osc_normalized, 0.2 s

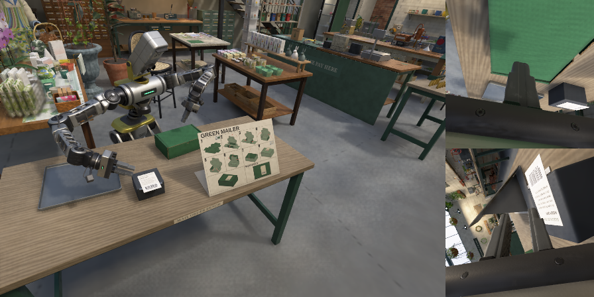R 525 -463 144, 70 61 -37, -28 -24 -93, 24. L 390 2 157, -15 -48 -87, 95 -30 0, 0. Base. Camera 1245 -890 806, -44 70 -56, 82 57 7

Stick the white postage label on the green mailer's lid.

[0.204, -0.148, -0.085, 0.019, -0.027, -0.006, 0.57, 0.000, 0.000, 0.000, 0.000, 0.000, 0.000, 1.00, 0.000, 0.000, 0.000]
